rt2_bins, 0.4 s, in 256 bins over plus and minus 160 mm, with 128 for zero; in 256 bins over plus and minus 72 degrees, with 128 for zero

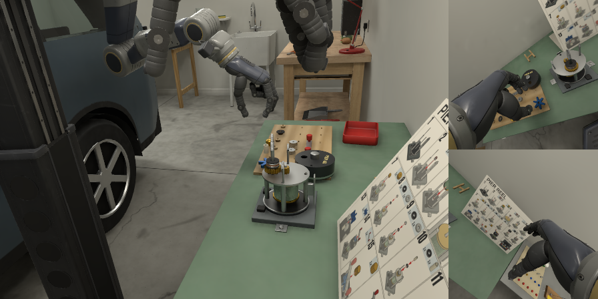R 369 -393 1248, 0 0 -100, 100 0 0, 96, tips 15 -12 123, 21 106 124, 4 106 125, -13 107 122, -28 104 102. L 382 133 1028, 2 0 -100, -100 9 -2, 35, tips 15 -22 124, 24 -71 125, 6 -72 125, -10 -41 65, -22 -39 59. Base. Camera 389 -649 1288, -11 90 -42, 99 8 -8

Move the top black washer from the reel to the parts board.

0 128 128 128 128 128 128 0 128 128 128 128 128 128 128 128 128 128 128 128 128 128 128 138 60 152 128 128 110 163 128 128 128 128 128 128 128 128 128 128 129 129 128 128 128 128 128 128
